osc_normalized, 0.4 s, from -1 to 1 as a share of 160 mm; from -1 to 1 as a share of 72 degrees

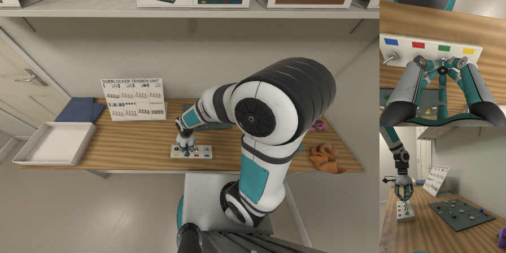R 347 227 77, 0 0 -100, 71 71 0, 23, tips 0 -20 146, 18 -6 146, 11 15 146, -11 16 146, -18 -6 146. Camera 13 191 782, 57 3 -82, 5 -100 0

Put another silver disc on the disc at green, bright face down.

[0.004, 0.000, -0.011, 0.000, 0.000, 0.000, 0.90, 0.000, 0.000, 0.000, 0.000, 0.000, 0.000, 0.000, 0.000, 0.000, 0.000, 0.000, 0.000, 0.000, 0.000, 0.000]
